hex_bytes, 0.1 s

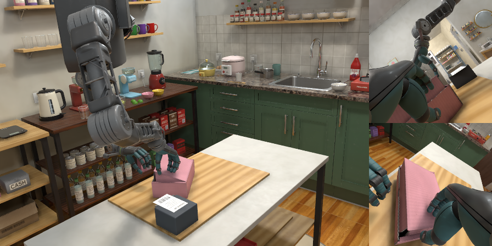R -127 633 1288, -14 99 -2, 68 12 72, 41, tips 15 19 124, 21 75 125, 4 75 126, -12 75 122. L -235 661 1375, 52 70 -49, -51 71 48, 41, tips 15 -19 124, 21 -75 125, 4 -75 125, -12 -76 122. Base. Camera 768, -2 32 95, 100 7 0

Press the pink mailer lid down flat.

800800800800800800944800800800800800800800800800800800800800800800800800800930800800800800800800800800800800800800800800800
